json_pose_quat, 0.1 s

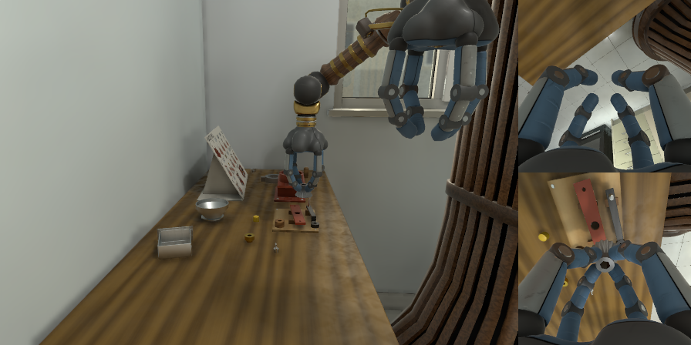R 476 -98 131, 0 0 -100, -44 90 0, 19, tips 0 -19 179, 22 0 179, 0 20 179, -21 0 179. L 413 418 367, 0 0 -100, 0 -100 0, 36, tips 0 28 179, 27 0 179, 0 -27 179, -27 0 179. Base. Camera 703 892 420, -9 -97 -24, -100 9 0
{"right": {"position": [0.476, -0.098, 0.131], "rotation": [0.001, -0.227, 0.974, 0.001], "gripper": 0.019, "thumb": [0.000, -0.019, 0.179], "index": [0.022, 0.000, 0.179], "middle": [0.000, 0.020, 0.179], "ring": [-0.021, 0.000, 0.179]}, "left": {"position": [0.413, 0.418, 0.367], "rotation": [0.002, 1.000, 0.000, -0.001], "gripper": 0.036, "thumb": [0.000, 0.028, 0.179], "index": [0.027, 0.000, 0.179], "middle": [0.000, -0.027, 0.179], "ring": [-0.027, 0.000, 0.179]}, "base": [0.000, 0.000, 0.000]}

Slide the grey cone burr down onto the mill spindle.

{"right": {"position": [0.474, -0.148, 0.154], "rotation": [-0.001, -0.240, 0.971, 0.001], "gripper": 0.005, "thumb": [0.000, -0.006, 0.172], "index": [0.004, 0.000, 0.169], "middle": [0.000, 0.002, 0.168], "ring": [-0.003, 0.000, 0.169]}, "left": {"rotation": [0.001, 1.000, 0.000, -0.001], "gripper": 0.035, "thumb": [0.000, 0.027, 0.179]}}
